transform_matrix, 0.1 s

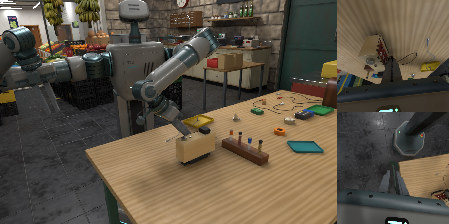R 397 -436 209, -10 18 -98, 10 98 17, 20. L 591 33 84, 0 63 -78, -99 -12 -9, 3. Base. Camera 1307 -343 479, -87 36 -34, 39 92 -4
right matrix: -0.990 0.097 -0.103 0.397 0.077 0.981 0.179 -0.436 0.118 0.169 -0.978 0.209; gripper: 0.020
left matrix: 0.154 -0.988 -0.004 0.591 -0.766 -0.122 0.631 0.033 -0.624 -0.094 -0.776 0.084; gripper: 0.003
base: 0.000 0.000 0.000

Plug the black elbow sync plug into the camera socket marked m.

right matrix: -0.990 0.097 -0.103 0.397 0.077 0.981 0.179 -0.435 0.118 0.169 -0.979 0.209
left matrix: 0.154 -0.988 -0.004 0.593 -0.766 -0.122 0.631 0.034 -0.624 -0.094 -0.776 0.084; gripper: 0.000
